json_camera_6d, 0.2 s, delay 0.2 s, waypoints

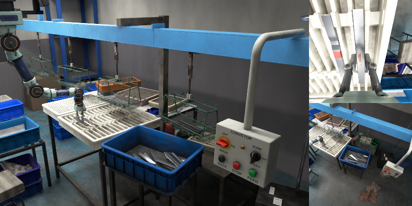R -589 135 2161, 1 94 33, -75 23 -62, 22. Base. Camera 942, 0 -94 -33
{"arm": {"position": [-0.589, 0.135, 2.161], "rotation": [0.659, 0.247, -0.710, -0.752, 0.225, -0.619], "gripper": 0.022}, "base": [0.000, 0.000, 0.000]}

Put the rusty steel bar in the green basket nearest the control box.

{"arm": {"position": [-0.565, 0.088, 2.088], "rotation": [0.645, 0.243, -0.725, -0.758, 0.327, -0.565], "gripper": 0.000}, "base": [0.000, 0.000, 0.000]}
